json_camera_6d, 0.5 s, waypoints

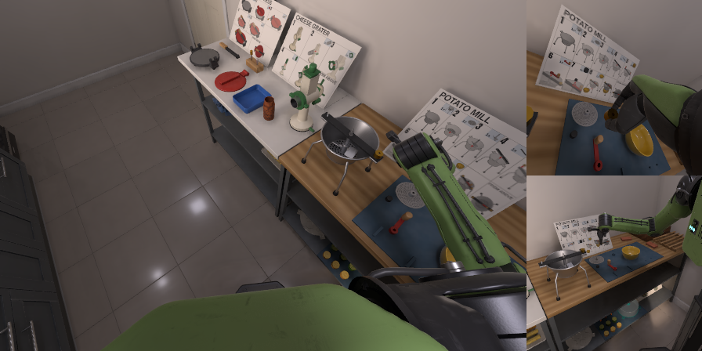R 468 6 645, 19 50 84, 96 -27 -5, 10, tips 16 29 125, 16 64 125, 7 45 63, -11 43 56. Base. Camera 1633, 0 -53 -85
{"arm": {"position": [0.468, 0.006, 0.645], "rotation": [-0.204, -0.820, 0.535, 0.961, -0.271, -0.050], "gripper": 0.010, "thumb": [0.016, 0.029, 0.125], "index": [0.016, 0.064, 0.125], "middle": [0.007, 0.045, 0.063], "ring": [-0.011, 0.043, 0.056]}, "base": [0.000, 0.000, 0.000]}

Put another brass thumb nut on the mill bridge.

{"arm": {"position": [0.484, -0.038, 0.612], "rotation": [-0.171, -0.835, 0.523, 0.959, -0.263, -0.108], "gripper": 0.000, "thumb": [0.018, 0.043, 0.121], "index": [0.018, 0.050, 0.121], "middle": [0.007, 0.046, 0.063], "ring": [-0.011, 0.044, 0.056]}, "base": [0.000, 0.000, 0.000]}
